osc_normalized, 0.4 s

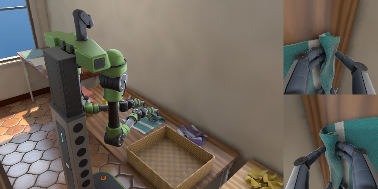R 565 -78 839, 70 0 -71, -71 1 -70, 22, tips 0 -20 146, 12 19 147, -12 19 147. L 564 85 838, 70 0 -72, 72 0 70, 22, tips 0 20 146, 12 -19 147, -12 -19 147. Base. Camera -564 -1196 1920, 57 66 -48, 76 -65 1

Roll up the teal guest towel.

[-0.002, 0.004, 0.000, -0.005, 0.014, -0.004, 0.65, 0.000, 0.000, 0.000, 0.000, 0.000, 0.000, 0.000, 0.000, 0.000, -0.001, -0.001, 0.003, 0.000, 0.000, 0.000, 0.65, 0.000, 0.000, 0.000, 0.000, 0.000, 0.000, 0.000, 0.000, 0.000, 0.000, 0.000, 0.000]
